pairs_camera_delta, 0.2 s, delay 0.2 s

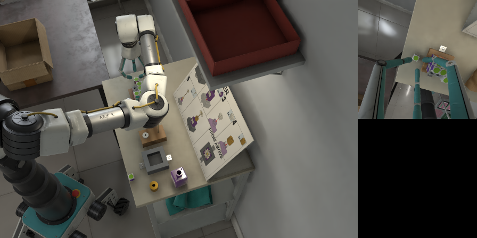R -188 -193 1622, 1 49 87, 12 87 -49, 34, tips 0 -24 200, 20 12 200, -20 11 199. Camera 1389, -1 -49 -87

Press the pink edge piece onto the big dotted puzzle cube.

position x=-1 y=+9 z=+27 rotation rx=+0.2 ry=+0.5 rz=+0.8 grip=+3 thumb thumb_x=+0 thumb_y=-1 thumb_z=+0 index index_x=+1 index_y=+1 index_z=+0 middle middle_x=-1 middle_y=+1 middle_z=+0
